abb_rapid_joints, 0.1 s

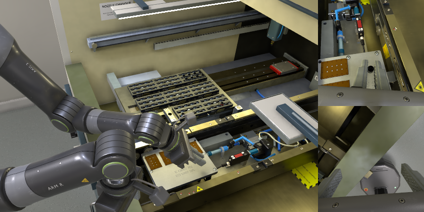R joints 59 -21 56 -6 -112 28, 597 65 1034, 0 0 -100, 0 -100 0, 110. L joints 31 12 78 -13 -70 -144, 698 348 958, 61 35 -71, 50 -87 0, 11. Torso joints 822. Camera 780 -203 1618, -28 71 -64, 93 38 1
T_ROB_R: MoveAbsJ [58.7,-21.4,56.2,-5.8,-112.3,27.9], vmax, fine, tool0;
T_ROB_R: g_MoveTo 110.0;
T_ROB_L: MoveAbsJ [30.5,12.2,77.9,-12.7,-70.2,-144.2], vmax, fine, tool0;
T_ROB_L: g_MoveTo 11.2;
Set_torso [822.3];

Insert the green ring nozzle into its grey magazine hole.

T_ROB_L: MoveAbsJ [30.8,14.7,82.1,-9.9,-74.7,-145.3], vmax, fine, tool0;
T_ROB_L: g_MoveTo 0.2;
